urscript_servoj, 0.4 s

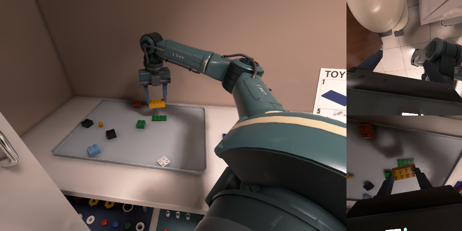R joints 89 63 -78 76 -94 101 50, 500 -454 885, 0 -1 -100, -61 -79 1, 56. L joints -46 14 -2 125 1 -80 -161, 133 283 528, 0 13 -99, 13 -98 -13, 110. Torso joints 265. Base. Head -50 36. Camera 86 -67 1209, 52 -62 -58, -77 -64 0
servoj([1.5511, 1.1002, -1.3653, 1.3216, -1.6335, 1.7570, 0.8701]) # right
rq_move(124) # right
servoj([-0.7982, 0.2456, -0.0403, 2.1801, 0.0145, -1.3931, -2.8092]) # left
rq_move(0) # left
set_torso([0.265])
set_base([0.000, 0.000, 0.0000])
set_head([-0.8716, 0.6235])

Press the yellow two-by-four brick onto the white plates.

servoj([1.5084, 1.4080, -1.3293, 1.6510, -1.5651, 1.7600, 0.5950]) # right
rq_move(150) # right
set_head([-0.8701, 0.6241])
